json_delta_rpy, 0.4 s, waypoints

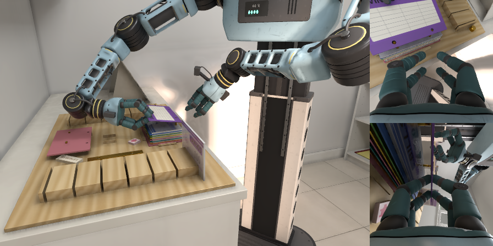R 321 -295 888, -52 84 -16, -13 10 99, 0, tips 19 -5 129, 19 6 130, -19 6 130, -19 -5 130. L 174 -219 886, 6 -70 -71, -91 -34 25, 19, tips 19 18 131, 19 -18 131, -19 -18 131, -19 18 131. Base. Camera 894 213 1140, -79 -51 -34, -54 84 -2

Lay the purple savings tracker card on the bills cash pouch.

{"right": {"position": {"x": -3.2, "y": 2.0, "z": -1.4}, "rotation": {"roll": -7.1, "pitch": -8.7, "yaw": 0.6}, "thumb": {"thumb_x": 0.0, "thumb_y": 30.5, "thumb_z": -24.5}, "index": {"index_x": 0.0, "index_y": -44.1, "index_z": -46.4}, "middle": {"middle_x": 0.0, "middle_y": -44.2, "middle_z": -47.5}, "ring": {"ring_x": 0.0, "ring_y": 43.9, "ring_z": -46.5}}, "left": {"position": {"x": -0.1, "y": -0.1, "z": 0.0}, "grip": 0.18, "thumb": {"thumb_x": 0.0, "thumb_y": 0.2, "thumb_z": -0.2}, "index": {"index_x": 0.0, "index_y": -0.3, "index_z": -0.4}, "middle": {"middle_x": 0.0, "middle_y": -0.3, "middle_z": -0.4}, "ring": {"ring_x": 0.0, "ring_y": 0.0, "ring_z": -0.7}}, "base": {"forward": -0.1, "left": 0.1, "turn_left": 0.0}}
